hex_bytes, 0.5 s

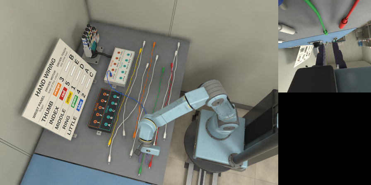R 28 1240 227, -18 64 -75, 97 0 -23, 19. Base. Camera 1296, 1 90 43, 100 -1 0

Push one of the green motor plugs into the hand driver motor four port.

7EC7F1969800800800BAA800800800
